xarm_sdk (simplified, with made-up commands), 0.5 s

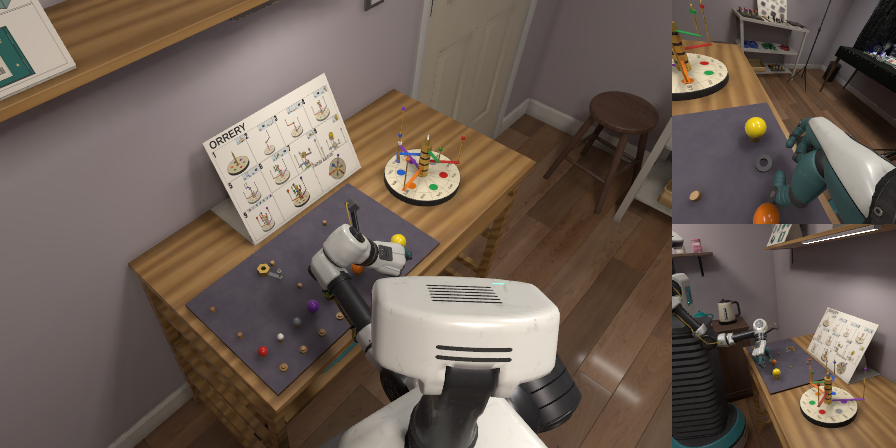R 516 -336 849, 32 -18 -93, -49 -87 0, 23, tips 17 21 106, 17 73 107, 7 43 74, -10 40 66, -21 39 60. Base. Camera -113 196 1902, 57 -35 -75, -52 -85 0
arm.set_servo_cartesian([516.4, -336.2, 849.1, 179.9, -21.8, -29.2])
arm.set_gripper_position(201)
arm.move_thumb(16.7, 20.7, 106.1)
arm.move_index(17.0, 73.3, 107.4)
arm.move_middle(6.6, 43.5, 73.7)
arm.move_ring(-9.7, 40.5, 66.1)
arm.move_little(-21.0, 39.2, 59.6)
base.move(0.0, 0.0, 0.0)

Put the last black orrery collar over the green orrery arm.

arm.set_servo_cartesian([523.5, -340.5, 843.0, 179.9, -21.8, -29.1])
arm.set_gripper_position(202)
arm.move_thumb(16.7, 20.5, 106.1)
arm.move_middle(6.6, 43.5, 73.8)
arm.move_ring(-9.8, 40.6, 65.3)
arm.move_little(-21.6, 39.2, 59.8)
base.move(0.0, -0.1, 0.0)
